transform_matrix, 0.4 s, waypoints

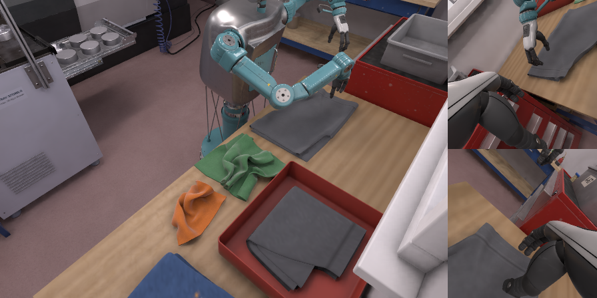R 501 104 77, 0 -5 -100, 10 99 -5, 58, tips 15 11 124, 21 83 125, 4 83 125. L 372 332 183, 0 0 -100, -86 52 0, 83, tips 15 3 125, 21 -96 126, 4 -96 125. Base. Camera 748 -1086 867, -41 54 -74, 79 61 0
right matrix: -0.995 0.097 -0.004 0.501 0.097 0.994 -0.047 0.104 0.000 -0.047 -0.999 0.077; gripper: 0.058; thumb: 0.015 0.011 0.124; index: 0.021 0.083 0.125; middle: 0.004 0.083 0.125
left matrix: -0.518 -0.856 -0.002 0.372 -0.856 0.518 0.002 0.332 0.000 0.003 -1.000 0.183; gripper: 0.083; thumb: 0.015 0.003 0.125; index: 0.021 -0.096 0.126; middle: 0.004 -0.096 0.125
base: 0.000 0.000 0.000

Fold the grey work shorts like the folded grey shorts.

right matrix: -0.998 0.061 -0.005 0.501 0.061 0.997 -0.052 0.147 0.002 -0.052 -0.999 0.046; gripper: 0.057
